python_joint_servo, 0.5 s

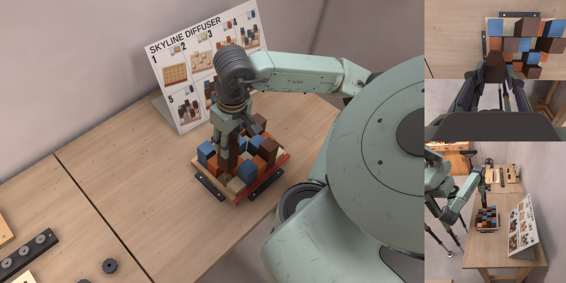R joints 74 109 -48 127 -48 108 -118, 494 -15 1064, 0 0 -100, 9 -100 0, 39. Torso joints 619. Base. Camera 134 318 1749, 46 -36 -81, -62 -79 0
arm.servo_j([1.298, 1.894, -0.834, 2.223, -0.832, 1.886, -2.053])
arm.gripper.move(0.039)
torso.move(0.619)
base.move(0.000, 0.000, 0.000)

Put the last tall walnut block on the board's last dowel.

arm.servo_j([1.363, 1.863, -0.995, 2.375, -0.948, 1.724, -2.078])
arm.gripper.move(0.030)
torso.move(0.618)
